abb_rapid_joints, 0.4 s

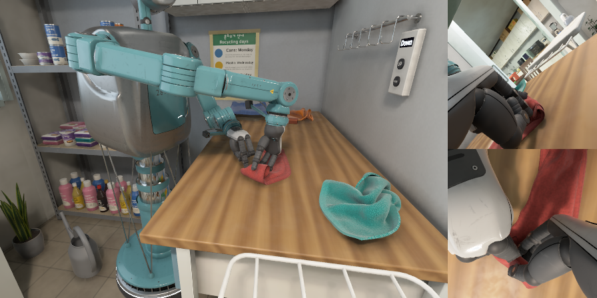R joints 88 3 -96 50 81 -91 -22, 528 -116 872, -25 -73 -64, 21 60 -77, 8, tips 15 34 125, 21 58 125, 4 57 125. L joints 28 9 -52 102 -1 -39 23, 489 -97 868, 42 -37 -83, -63 54 -56, 0, tips 21 -44 80, 17 -49 125, 6 -43 75. Torso joints 293. Base. Camera 707 -697 1163, -41 84 -36, 90 43 -2
T_ROB_R: MoveAbsJ [87.6,2.7,-96.1,49.8,81.2,-90.6,-22.5], vmax, fine, tool0;
T_ROB_R: g_MoveTo 8.5;
T_ROB_R: Set_thumb [15.0,33.6,124.7];
T_ROB_R: Set_index [21.2,57.5,125.4];
T_ROB_R: Set_middle [4.1,56.6,125.2];
T_ROB_L: MoveAbsJ [27.8,8.7,-51.8,102.3,-0.8,-38.9,23.2], vmax, fine, tool0;
T_ROB_L: g_MoveTo 0.0;
T_ROB_L: Set_thumb [20.9,-44.4,80.1];
T_ROB_L: Set_index [17.4,-48.6,124.8];
T_ROB_L: Set_middle [6.4,-43.3,74.7];
Set_torso [293.3];
Set_base [0.0,0.0,0.0];

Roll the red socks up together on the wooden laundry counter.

T_ROB_R: MoveAbsJ [88.1,4.0,-95.8,51.9,81.3,-91.2,-21.8], vmax, fine, tool0;
T_ROB_R: g_MoveTo 31.2;
T_ROB_R: Set_thumb [15.0,24.2,124.7];
T_ROB_R: Set_index [21.2,69.3,125.4];
T_ROB_R: Set_middle [4.1,71.7,125.4];
T_ROB_L: MoveAbsJ [27.9,8.7,-51.8,102.2,-0.8,-38.9,23.2], vmax, fine, tool0;
T_ROB_L: Set_thumb [20.9,-44.5,80.2];
T_ROB_L: Set_index [16.4,-48.3,124.9];
T_ROB_L: Set_middle [6.4,-43.3,74.8];
Set_base [0.1,0.0,0.0];
